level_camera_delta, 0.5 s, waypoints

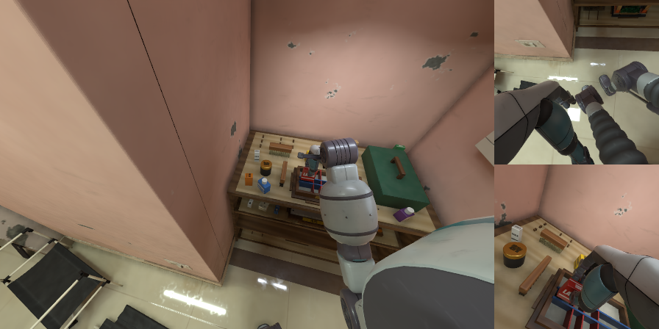R 273 584 487, 0 100 1, 25 0 97, 16, tips 21 41 153, 33 77 155, 9 77 154. L -126 803 -151, 32 63 -71, 25 -78 -58, 119, tips 21 14 152, 30 -130 154, 6 -130 154. Base. Camera 1477, 0 75 66, 100 0 0

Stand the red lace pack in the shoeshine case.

R500517500503500499485t501514496i499493498m500494498 L500500500500500500500m500500500 B500500500
